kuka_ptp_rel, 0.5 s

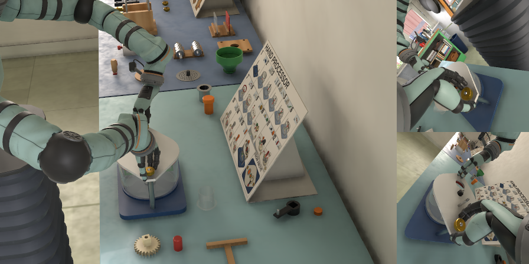R joints 64 56 -85 109 77 -39 19, 412 -105 137, -2 -2 -100, 44 90 -3, 38, tips 12 14 105, 20 65 105, 6 64 105. L joints 60 45 -70 87 130 -77 -53, 414 107 139, -1 2 -100, 44 90 1, 37, tips 13 -14 105, 21 -64 106, 5 -64 105. Torso joints 374. Base. Camera 401 -1394 1082, 9 83 -55, 99 -13 -4

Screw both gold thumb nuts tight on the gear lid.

R: PTP_REL {A1 0.20, A2 -11.53, A3 7.73, A4 -23.11, A5 53.78, A6 -37.04, A7 -72.60}
R: GRIP(38.0)
L: PTP_REL {A1 -6.94, A2 8.97, A3 -0.26, A4 22.99, A5 -55.69, A6 24.21, A7 76.10}
L: GRIP(38.0)
